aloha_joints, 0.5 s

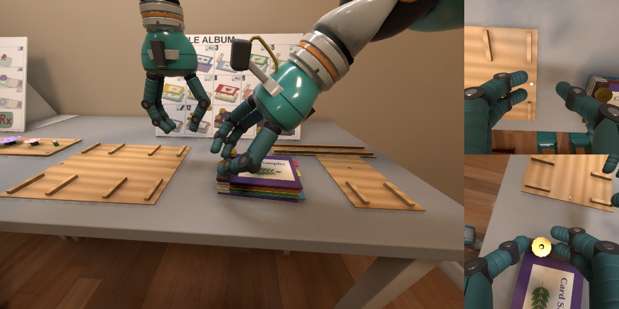R joints 78 59 -73 120 -98 43 -111, 406 -4 64, 10 63 -77, 98 7 19, 27, tips 0 -23 145, 12 18 145, -12 22 147. L joints 92 42 -71 87 89 -91 147, 503 82 85, -1 0 -100, -12 -99 0, 32, tips 0 25 145, 12 -24 147, -12 -24 146. Torso joints 472. Base. Head -3 30. Camera 198 -5 188, 87 -4 -50, -5 -100 0
[1.612, 0.733, -1.231, 1.513, 1.560, -1.584, 2.558, 0.26, 0.000, 0.025, 0.145, 0.012, -0.024, 0.147, -0.012, -0.024, 0.146, 1.367, 1.023, -1.273, 2.093, -1.704, 0.756, -1.941, 0.21, 0.000, -0.023, 0.145, 0.012, 0.018, 0.145, -0.012, 0.022, 0.147, 0.472, 0.000, 0.000, 0.000, -0.052, 0.522]

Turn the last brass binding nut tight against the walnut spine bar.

[1.612, 0.715, -1.231, 1.575, 1.551, -1.583, 2.628, 0.26, 0.000, 0.025, 0.146, 0.012, -0.024, 0.147, -0.012, -0.025, 0.146, 1.275, 1.196, -1.212, 2.103, -1.505, 0.715, -2.080, 0.44, 0.000, -0.037, 0.146, 0.012, 0.035, 0.146, -0.012, 0.037, 0.147, 0.472, 0.000, 0.000, 0.000, -0.052, 0.522]
